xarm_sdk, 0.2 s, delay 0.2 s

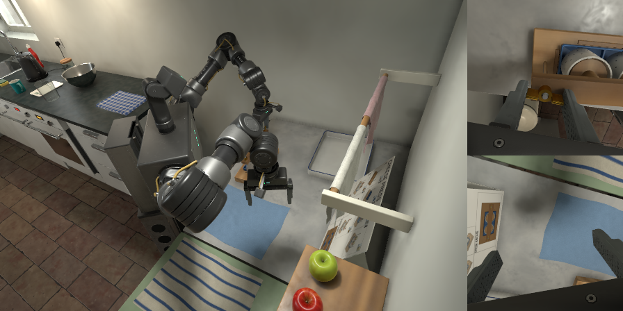R 360 -332 331, 0 0 -100, -98 18 0, 110. L 448 250 169, 0 0 -100, -68 -73 0, 41. Base. Camera 282 -887 1026, -1 75 -66, 98 -12 -14
right.set_servo_cartesian([360.0, -331.5, 330.8, -179.8, 0.0, -100.5])
right.set_gripper_position(850)
left.set_servo_cartesian([448.2, 249.7, 168.7, -180.0, 0.3, -42.8])
left.set_gripper_position(317)
base.move(0.0, 0.0, 0.0)

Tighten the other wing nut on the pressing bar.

right.set_servo_cartesian([360.0, -331.3, 330.9, -179.9, 0.0, -100.5])
left.set_servo_cartesian([448.4, 249.7, 168.5, -180.6, -0.1, -76.4])
left.set_gripper_position(271)
